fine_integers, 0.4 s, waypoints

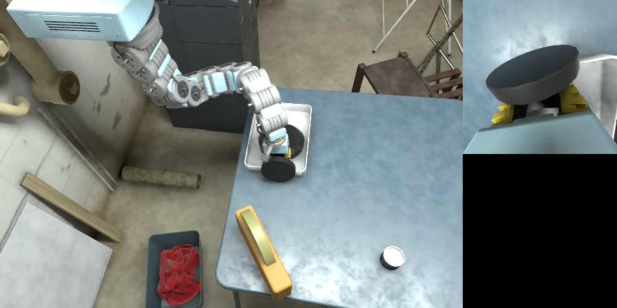R 526 -96 756, 12 -15 -98, -99 -4 -11, 17. Camera 606 -733 1888, -19 49 -85, 98 19 -11
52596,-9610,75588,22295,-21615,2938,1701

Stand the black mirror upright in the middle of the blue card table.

53482,-9759,85627,22848,-21039,2993,0
